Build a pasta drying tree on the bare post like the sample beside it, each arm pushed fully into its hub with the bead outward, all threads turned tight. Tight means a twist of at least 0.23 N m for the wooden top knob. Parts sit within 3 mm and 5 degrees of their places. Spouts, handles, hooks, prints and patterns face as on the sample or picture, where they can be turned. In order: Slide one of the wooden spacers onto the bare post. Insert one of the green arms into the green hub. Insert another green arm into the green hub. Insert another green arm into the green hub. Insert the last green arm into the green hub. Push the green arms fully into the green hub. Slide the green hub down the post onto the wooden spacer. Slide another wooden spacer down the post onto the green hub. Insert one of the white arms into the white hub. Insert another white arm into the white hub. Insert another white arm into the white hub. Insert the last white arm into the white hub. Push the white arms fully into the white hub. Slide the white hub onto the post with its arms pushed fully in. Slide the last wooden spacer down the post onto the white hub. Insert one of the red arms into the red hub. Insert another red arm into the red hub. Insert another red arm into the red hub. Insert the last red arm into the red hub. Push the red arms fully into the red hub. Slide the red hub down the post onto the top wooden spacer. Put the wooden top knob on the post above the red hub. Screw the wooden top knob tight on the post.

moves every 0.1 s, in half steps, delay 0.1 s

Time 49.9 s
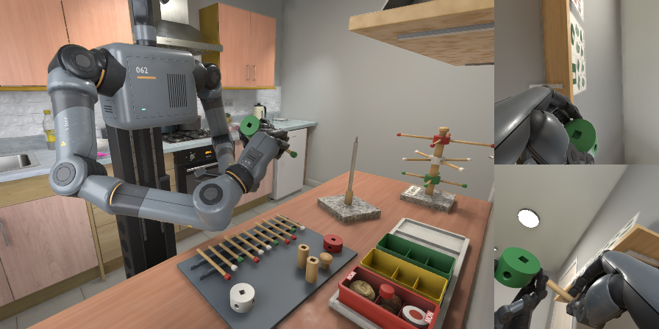C517 R518533400558512581535407489003t516538623i524557625m506556624r487542557e402551388 L504527418458424451409534525046t517486623i526423625m506423624r486457556e472559526

hold
R501500504
R500498508499498498500
R499496513496496495500
R499496517496496495500
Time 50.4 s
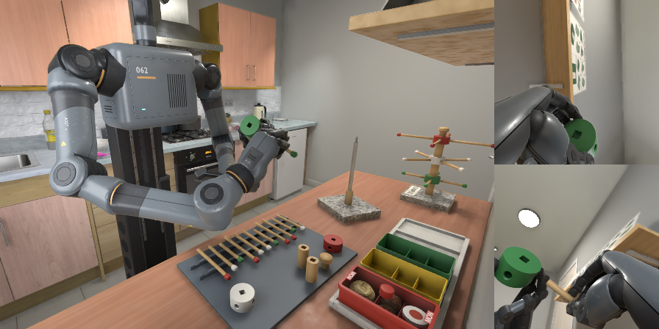C517 R518532400557512581534407489003t516538623i524557625m506556624r487542557e402551388 L504527418458424451409534525046t517486623i526423625m506423624r486457556e472559526

R497494518496496495500
R496494516499496496500
R495496510499498498500
R495498506
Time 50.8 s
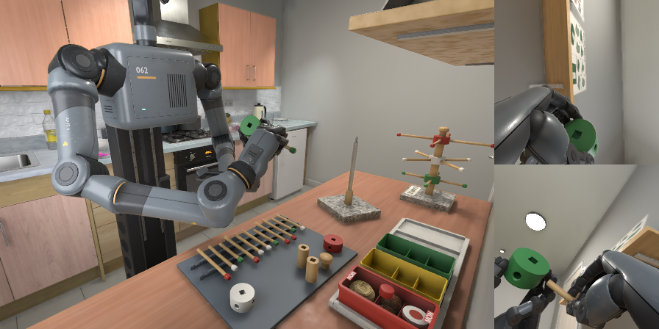C517 R518531404555512583531405493003t516538623i524557625m506556624r487542557e403551388 L504527418458424451409534525046t517486623i526423625m506423624r486457556e472559526

hold
hold
hold
R498498501
R496498501499500498500
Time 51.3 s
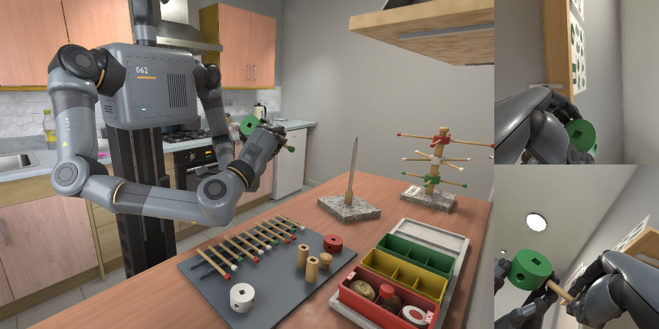C517 R517531405555512583531405493003t516538623i524557625m506556624r487542557e402551388 L504527418458424451409534525046t517486623i526423625m506423624r486457556e472559526

R494498502
R493498504
R493496504
R493496506
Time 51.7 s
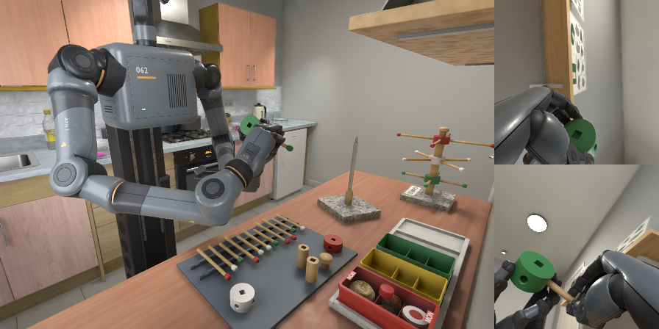C517 R516531405555511582530405493003t516538623i524557625m506556624r487542557e401551389 L504527418458424451410534525046t517486624i526424625m506424624r486457556e472559526

R493496506
R493496506500498500500
R493496506
hold
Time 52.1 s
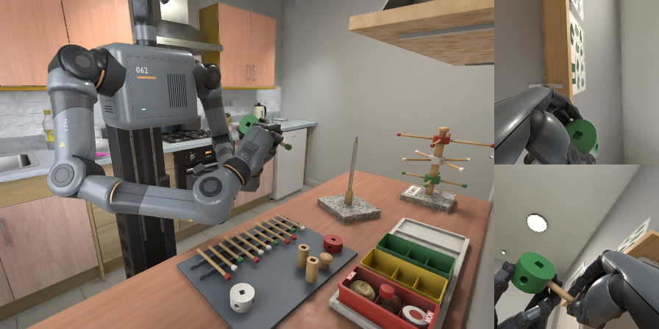C517 R515530406555511583530405493003t516538623i524557625m506557624r487542557e400551389 L503527418457424451410535525046t518487624i526424625m506425624r486457556e472559526

R495498506
Lt502456487i499521495m500519494
hold
hold
R495498504501502502500
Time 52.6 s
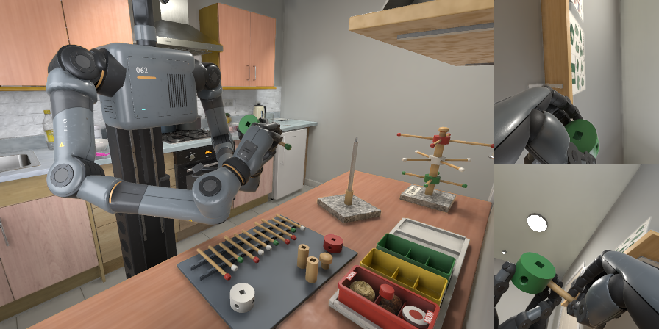C517 R515530406555511583530405493003t516538623i524557625m506557625r487542557e400551389 L503527418457424451410535525046t519488624i526425625m506425625r486457556e472559526

R493500504501504502500
R492498507501504502500t508536481i498479490r500501499
R490496509501502502500
R490496509
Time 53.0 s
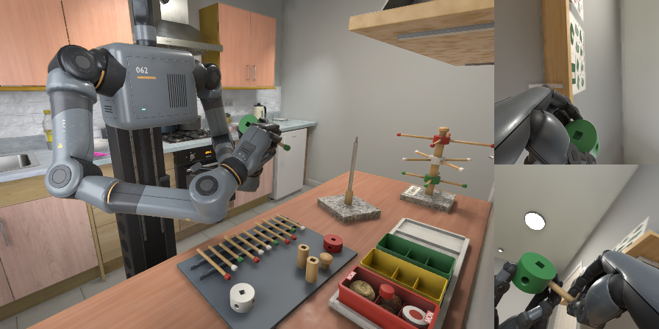C517 R514530406557512581532406492003t516538623i524557625m506556624r486543557e398552389 L503527418457424451410535525046t518488624i526425625m506426625r486457556e472559526

R489494512
hold
R493494510 Lt500455487i499519495m500517494
hold
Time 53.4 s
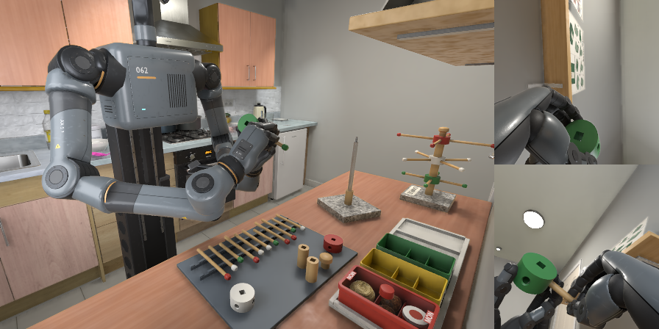C517 R513530406558513580533406491003t516538623i524557625m506556624r486543556e396553390 L503526418457424451410535525046t519489624i526426625m506427624r486457556e472559526

hold
hold
R492496509500500500500
R492496509499504502500
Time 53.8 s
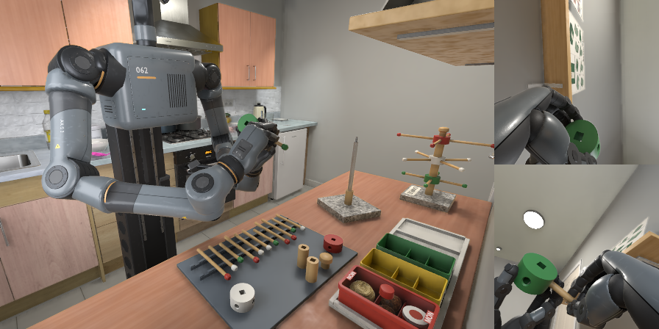C517 R513530406558513580533406491003t516538623i524557625m506556624r486543556e395553390 L503526418457424451410535525046t519489624i526426625m506427624r486457556e472559526

R490494509
R488494510500502500500 Lt499455486i499519495m500516494
hold
R493496510
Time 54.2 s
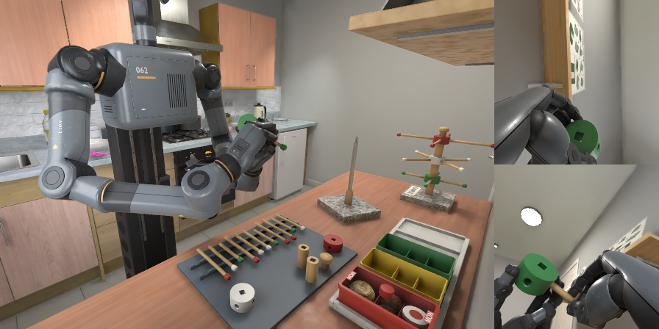C517 R512530406561514578534407490003t516538623i524557625m506556625r486543556e393553390 L503526418457424452410535525046t518489624i526426625m506427624r486457556e472559526

hold
hold
R496496507
R499498504
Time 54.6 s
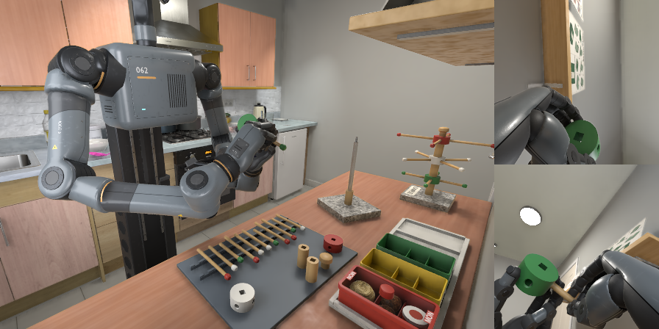C517 R512530406561514578534407490003t516538623i524557625m506556625r486543556e393553390 L503526418457424452410535525046t517490624i526426624m506428624r486457556e472559526

R502500501
R506502498
R506502498
R503502497
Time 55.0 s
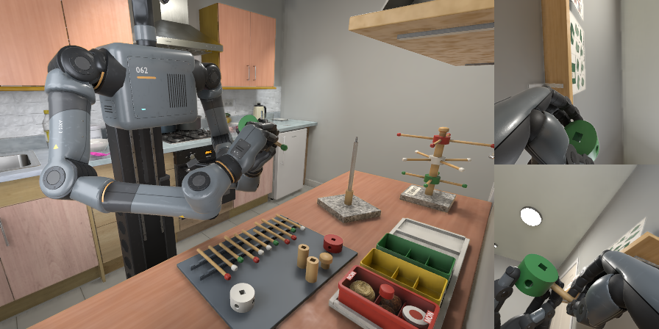C517 R513530406560514578534406490003t516538623i524557625m506557625r486543556e394553390 L503527418457424451410534525046t514489623i526426624m506426624r486457556e472559526

hold
R500500500 Lt506456487i499518495m500519493
hold
hold
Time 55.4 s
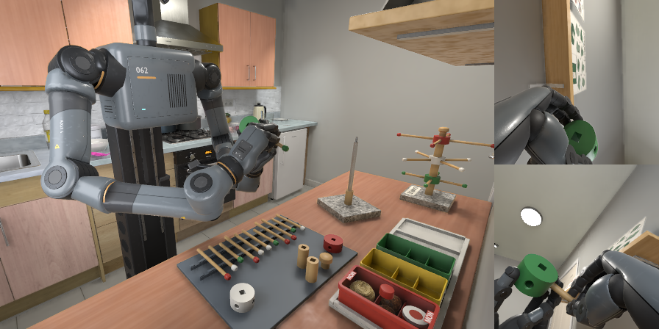C517 R514530405560514579533406490003t517538623i524557625m506556624r486543556e395553390 L504527418458424451409534525046t513488623i526426624m506425624r486457556e472559526

Rt504519493i499489496m500490495
Rt499500500i500499500m500499500 Lt507455487
Rt500499500i500501500m500501500
Rt500499500i500502500m500502500
Rt500499499i500502499m500502499
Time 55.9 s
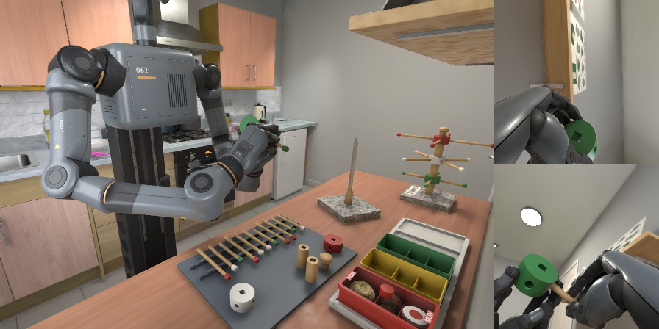C517 R514530405560513579534406490006t516535624i524558625m506558625r486543556e395553390 L504527418458424451409534525046t514488623i526426624m506425624r486457556e472559526

Rt500498499i500502499m500502499
Rt500492500i501508500m500508500r500498504 Lt508455486i499519495
Rt501493500i501507500m500507500r500499505
Ri500504500r500499505
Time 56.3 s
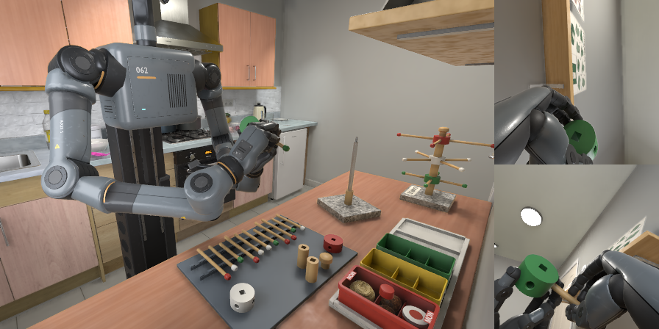C517 R514530406560513579534406490013t516532623i525562624m506562624r486543557e395553390 L504527418458424451409534525046t514488623i526425624m506425624r486457556e472559526

Rt500499500m500501500r500499505
Rr500499505
Rr500499504
R497498497
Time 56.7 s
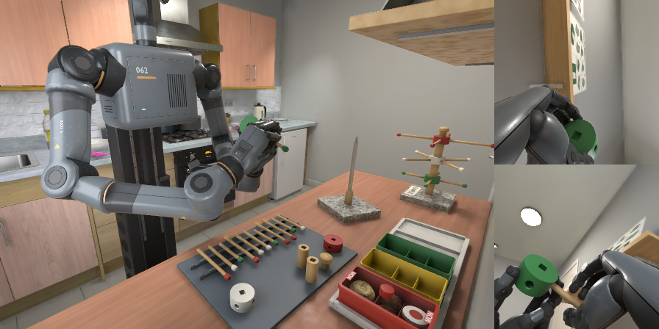C517 R514530405560513579534406490022t517528623i525566624m506566624r487541564e395553390 L504527418458424451409534525046t516487623i526425624m506425624r486457556e472559526

R494498493
R487496485498500501500
R480494475
R475498472491500505500 L500500500499498498500
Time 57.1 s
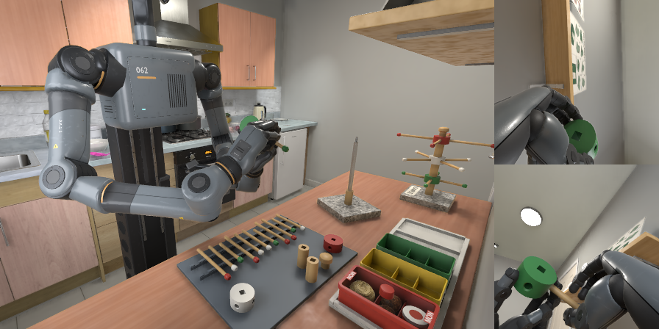C517 R513530404560514579534406491022t517528623i525566624m506566624r487540566e394552389 L504527418458424451409534525046t516487623i526425624m506425624r486457556e472559526

R474506476481500512500 L500500500498496494500
R476518482474498518500 L499500502495492489500
R476534488470496519500 L499500504493486481500
R476550495468498520500e470474469 L500504508489480476500
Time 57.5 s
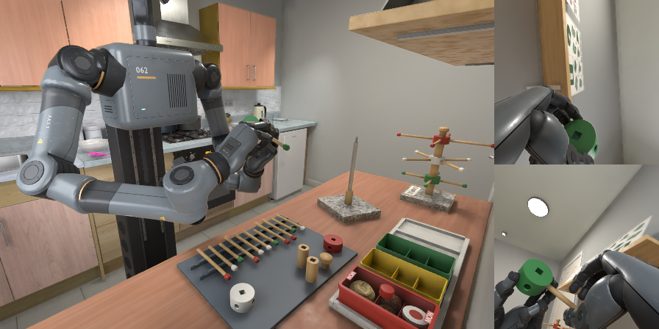C517 R507533398558532575543410505022t516528623i525566624m506566624r487540566e386546379 L503527418455425451411540520046t516487623i526425624m506425624r486457556e473560524

R473562500468498520500 L499506513488478474500t507456487
R471574502470498519500 L498506515488478474500
R471584506470496519500 L497508520488480472500
R472590510470496517500 L496510522488480472500
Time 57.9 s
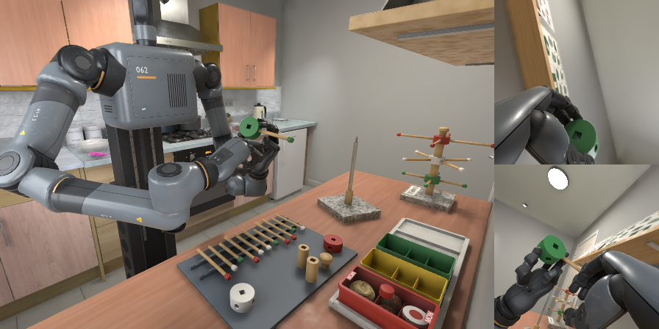C517 R501549398550556566555420526022t516528623i525566624m506566624r487540566e380542375 L503529421449430449418558502046t517487624i526425624m506425624r486457556e475560521

R474594510470498517500 L496510524488478472500
R474598512470498519500 L497512526488478474500
R475596514470498519500 L497512526488478474500
R477596513468498520500 L497512526488480472500
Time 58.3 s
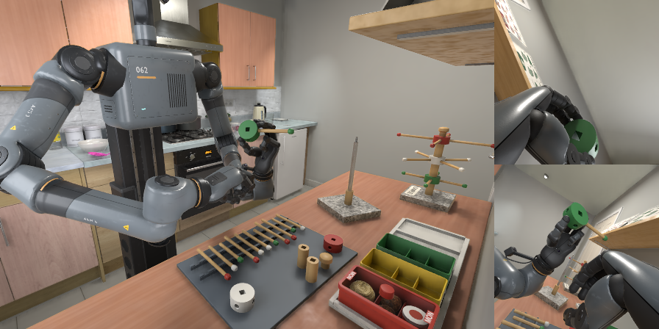C517 R495570400540575552564436543022t516528623i525566624m506566624r487540566e376539373 L502532426444437446433573484046t517487624i526425624m506425624r486457556e477559520

R479596514468498520500 L497510526488480472500
R483592513470498519500e506494492 L496510524488478472500
R485584513470498519500e514494490 L496510522488478474500
R489574512470498519500e520486484 L495510520488480474500
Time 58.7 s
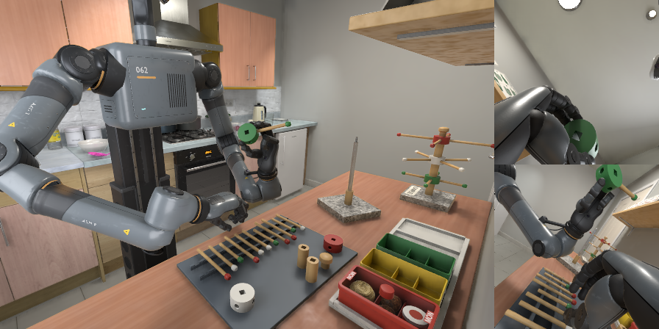C517 R490589402530589536570454555022t516528623i525566624m506566624r487540566e377538371 L501534431441443443451581470046t517487624i526425624m506425624r486457556e479559520

R492564509470498517500e528482482 L497506518490480472500
R495548506475498515500 L498504515490480472500
R499528502484500511500 L499504511488480474500
R501512502492500507500 L498502507490484480500
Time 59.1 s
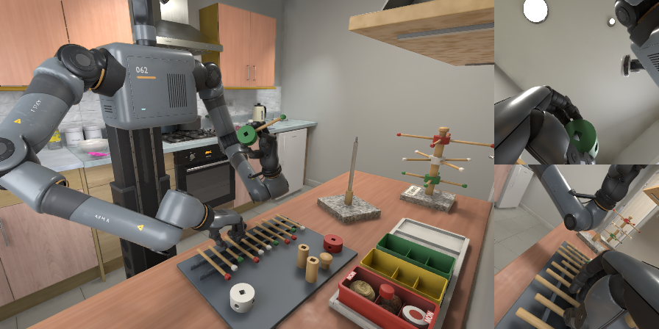C517 R488604403516598515574478564022t516528623i525566624m506566624r487540566e383534367 L501536435440451437476586456046t517487624i526425624m506425624r486457556e481558521

R499504502 L497500503494488485500
R498500501
L500500500499498496500
hold
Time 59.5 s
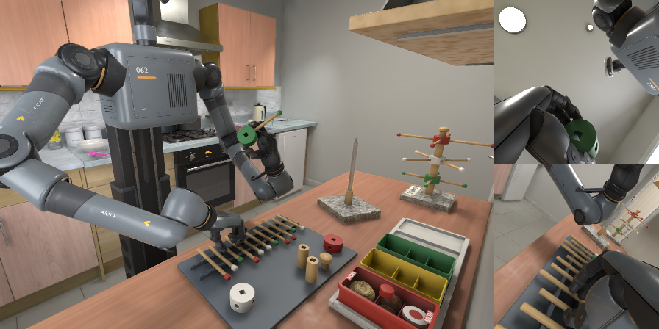C517 R488605403514598513574481564022t516528623i525566624m506566624r487540566e384533367 L500536435440454434488586451046t517487624i526425624m506425624r486457556e482558521

hold
hold
R500500500t500504500i500496500m500495500
R500504500499498498500
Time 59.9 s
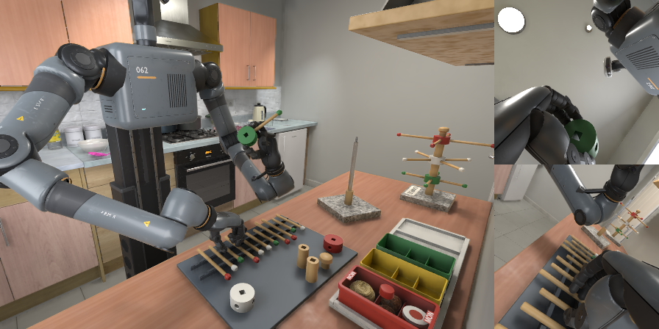C517 R488605403514598513574481564020t516528623i525565624m506565625r487540566e384534367 L501536435440454434488586450046t517487624i526425624m506425624r486457556e482558521

R502508501
R502508501500498500500t501507498i500497499m500497498
R502508499t500500501i500499500m500500501
R500508500t501503499i500498499m500498499
